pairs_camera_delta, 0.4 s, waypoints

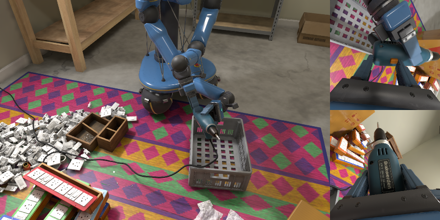R 186 51 1124, -59 48 -65, -26 -87 -41, 76. L 145 -10 1177, 35 92 20, 9 18 -98, 57. Camera 1165, 0 -77 -64

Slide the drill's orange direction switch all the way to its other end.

R: position x=+0 y=-3 z=-2 rotation rx=+0.7 ry=-0.4 rz=+0.0 grip=-10 | L: position x=+1 y=+0 z=-1 rotation rx=-1.1 ry=+0.3 rz=-0.4 grip=+21
